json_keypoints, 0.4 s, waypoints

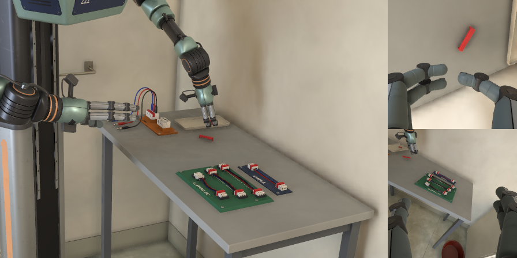R 246 -133 280, 47 83 -29, 83 -32 45, 126, tips 0 -75 146, 12 74 147, -12 74 147. L 238 506 82, 20 31 -93, -40 89 21, 14, tips 0 16 129, 12 -15 131, -12 -15 131. Base. Camera 930 -1233 736, -38 86 -34, 90 42 6
{"right": {"points": [189.1, -232.6, 314.3, 184.8, -109.5, 246.9, 306.8, -156.0, 312.5], "thumb": [0.0, -74.9, 145.6], "index": [11.5, 73.7, 146.7], "middle": [-11.5, 73.6, 146.7]}, "left": {"points": [213.6, 468.8, 193.3, 230.7, 520.9, 85.2, 244.3, 490.3, 78.0], "thumb": [0.0, 16.3, 129.3], "index": [11.5, -14.8, 131.1], "middle": [-11.5, -15.3, 131.2]}, "base": [0.0, 0.0, 0.000]}

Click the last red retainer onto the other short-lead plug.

{"right": {"points": [189.1, -232.4, 314.5, 184.8, -109.3, 247.0, 306.8, -155.8, 312.5]}, "left": {"points": [163.6, 622.8, 175.1, 173.1, 673.3, 65.3, 171.1, 640.6, 55.4], "thumb": [0.0, 15.6, 129.4], "index": [11.5, -14.2, 131.1], "middle": [-11.5, -14.5, 131.1]}, "base": [-0.1, -0.2, 0.000]}
